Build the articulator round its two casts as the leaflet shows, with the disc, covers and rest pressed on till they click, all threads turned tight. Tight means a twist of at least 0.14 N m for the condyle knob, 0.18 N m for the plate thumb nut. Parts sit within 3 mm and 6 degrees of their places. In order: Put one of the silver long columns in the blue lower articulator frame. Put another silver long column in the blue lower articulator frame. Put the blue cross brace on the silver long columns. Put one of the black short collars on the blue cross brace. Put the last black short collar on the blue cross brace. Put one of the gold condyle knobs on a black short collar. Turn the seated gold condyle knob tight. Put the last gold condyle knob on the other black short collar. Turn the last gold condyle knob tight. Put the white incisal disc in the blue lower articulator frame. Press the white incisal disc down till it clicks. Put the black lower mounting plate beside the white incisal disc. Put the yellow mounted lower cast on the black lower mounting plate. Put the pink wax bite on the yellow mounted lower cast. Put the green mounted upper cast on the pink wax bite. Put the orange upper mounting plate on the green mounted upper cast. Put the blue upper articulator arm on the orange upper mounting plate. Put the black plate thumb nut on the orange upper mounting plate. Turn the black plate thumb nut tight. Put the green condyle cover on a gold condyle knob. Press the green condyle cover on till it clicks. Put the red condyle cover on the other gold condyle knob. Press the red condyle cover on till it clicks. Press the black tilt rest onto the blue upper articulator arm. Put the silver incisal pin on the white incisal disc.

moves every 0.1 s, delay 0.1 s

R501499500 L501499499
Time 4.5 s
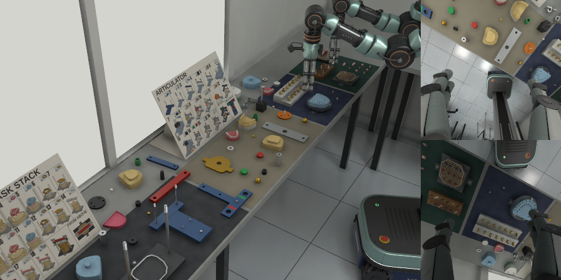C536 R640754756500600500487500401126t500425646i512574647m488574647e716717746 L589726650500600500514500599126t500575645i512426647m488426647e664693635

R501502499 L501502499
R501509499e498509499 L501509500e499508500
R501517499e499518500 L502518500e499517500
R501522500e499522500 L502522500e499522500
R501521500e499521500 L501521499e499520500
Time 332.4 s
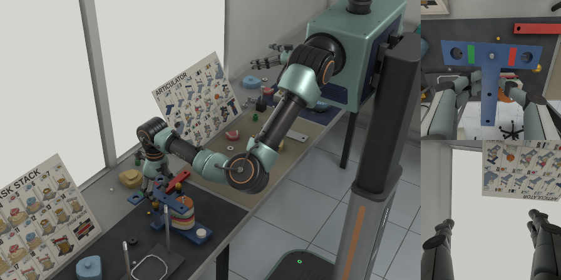C536 R553723689420525554447512416126t500425646i512574647m488574647e668725618 L458765537501600500565499576027t500521646i512477647m488477646e522707490

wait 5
L502497501
L503497501
L502498500500499500500
hold
L501498500
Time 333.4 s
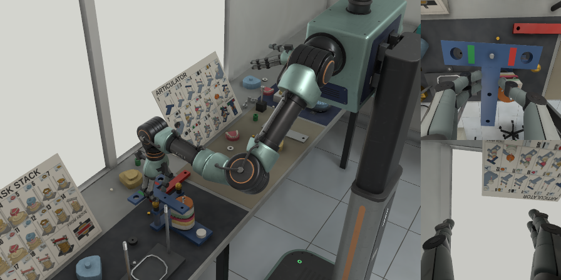C536 R553723689420525554447512416126t500425646i512574647m488574647e668724618 L458765537501600500564499577027t500521646i512477647m488477646e522707490

hold
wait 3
L511497504500500501500
L521497508
L527498509500500501500
L528498509501500501500
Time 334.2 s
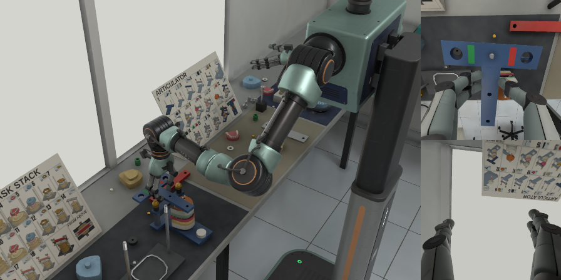C536 R553723689420525554447512416126t500425646i512574647m488574647e668724618 L465765539500600500564500577027t500521646i512477647m488477646e525707487

L524497508501500501500
L518498507
L510498504
hold
hold
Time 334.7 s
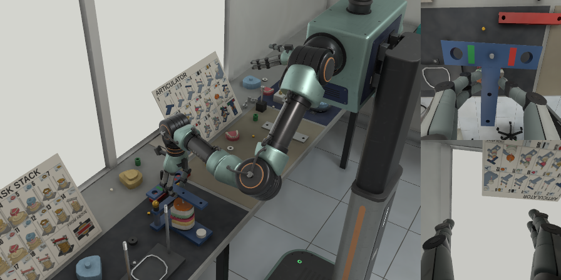C536 R553723689420525554447512416126t500425646i512574647m488574647e668725618 L472764542499600501564500577027t500521646i512477647m488477646e529707485

hold
hold
L501500500
L501503500
L502504500
L502503500
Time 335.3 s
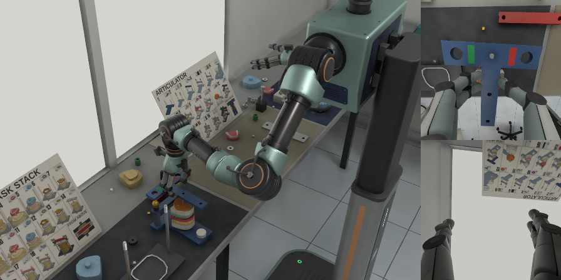C536 R553723689420525554447512416126t500425646i512574647m488574647e668725618 L472766542499600501564500577027t500521646i512477647m488477646e529708485

L501502500
L501502500
L501503500
L502504500
L502504501
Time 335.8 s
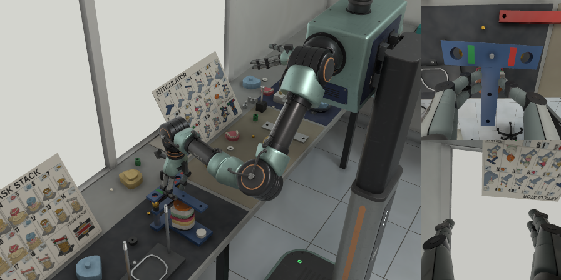C536 R553723689420525554447512416126t500425646i512574647m488574647e668725618 L472768542499600501564500577027t500521646i512477647m488477646e530709486

L501504500
L501503500
L501503500
L501504500
L501504500
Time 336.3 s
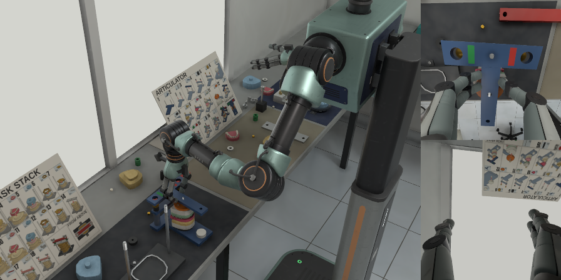C536 R553723689420525554447512416126t500425646i512574647m488574647e668725618 L472771542499600501564500577027t500521646i512477647m488477646e532711488

hold
hold
hold
L502499500t500493498i500506498m500505499
Lt500499500i500501500m500501500
Lt500502500i500498500m500499500
